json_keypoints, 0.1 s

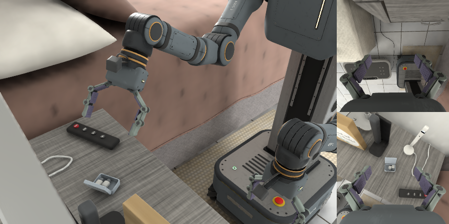R 744 -55 852, 62 20 -76, 45 -88 14, 106. L 508 249 652, 8 0 -100, 0 -100 0, 106. Camera 980 445 1301, -50 -62 -61, -77 63 -1
{"right": {"points": [669.3, -78.7, 942.9, 715.9, 0.8, 843.7, 772.3, -110.1, 860.8]}, "left": {"points": [497.5, 249.4, 771.3, 507.6, 186.2, 651.7, 507.7, 312.2, 651.6]}}

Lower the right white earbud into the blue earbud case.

{"right": {"points": [667.7, -78.7, 946.5, 714.1, 0.9, 847.2, 770.6, -110.0, 864.2]}, "left": {"points": [497.6, 249.3, 771.2, 507.7, 186.2, 651.7, 507.8, 312.2, 651.5]}}
